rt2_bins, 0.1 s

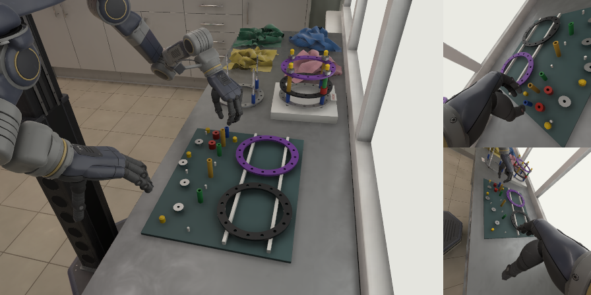R 366 -375 217, 0 0 -100, 57 82 0, 96, tips 15 -12 123, 21 106 124, 4 106 125, -13 107 122, -28 104 102. L 453 112 82, 0 0 -100, -87 49 0, 27, tips 15 -26 124, 24 -68 126, 6 -68 125, -10 -40 66, -21 -39 60. Base. Camera 675 -721 641, -22 76 -62, 97 24 -4

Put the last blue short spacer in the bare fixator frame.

0 128 128 128 128 128 128 0 128 128 128 128 128 128 128 128 128 128 128 128 128 128 128 128 128 126 128 128 128 183 128 128 128 128 128 128 128 128 128 128 128 128 128 128 128 128 128 128
